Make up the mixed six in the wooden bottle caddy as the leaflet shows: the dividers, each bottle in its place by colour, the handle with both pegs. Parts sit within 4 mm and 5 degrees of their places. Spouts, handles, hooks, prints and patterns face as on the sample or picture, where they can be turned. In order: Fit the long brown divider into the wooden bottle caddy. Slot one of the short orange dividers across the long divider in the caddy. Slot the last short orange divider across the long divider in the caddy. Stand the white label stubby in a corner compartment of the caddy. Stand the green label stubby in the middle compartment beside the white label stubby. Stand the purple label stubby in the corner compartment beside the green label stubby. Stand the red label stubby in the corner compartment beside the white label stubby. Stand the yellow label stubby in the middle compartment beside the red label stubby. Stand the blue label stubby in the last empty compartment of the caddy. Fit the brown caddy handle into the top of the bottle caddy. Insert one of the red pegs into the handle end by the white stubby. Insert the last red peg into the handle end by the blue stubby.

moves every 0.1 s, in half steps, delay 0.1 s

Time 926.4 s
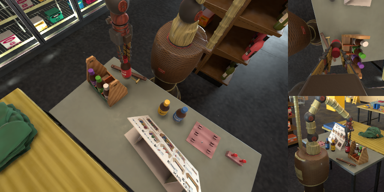C564 R479635372502600501431502428029e549501419

R442518423499504504500
R470528436
R487522458
R500510484
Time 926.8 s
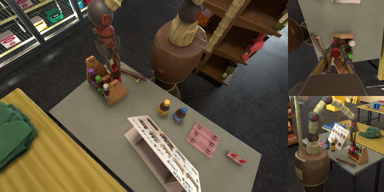C564 R468640360500600501429501429029e537506410

hold
hold
hold
hold
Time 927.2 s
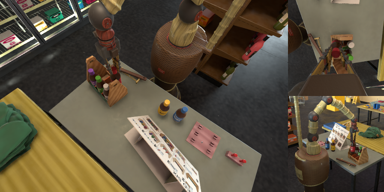C564 R468641358500600501429500429029e535508408

R500494500
hold
R502492500
hold
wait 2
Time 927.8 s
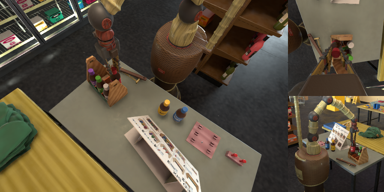C564 R467641358500600501429500429029e535508408

R505504495500502498500
R507514489
R506524491
R503526495
R504532501
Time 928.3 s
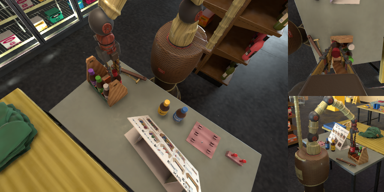C564 R468645356501600501429501430029e533509405

R503540503
R502546502
R502546502
R500534500
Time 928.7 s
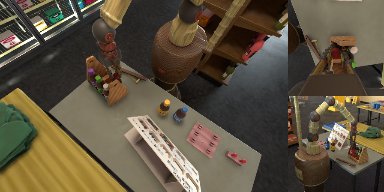C564 R468654356501600501429501430029e529513402

R502524502500500500517
R502508500
R503500503
hold
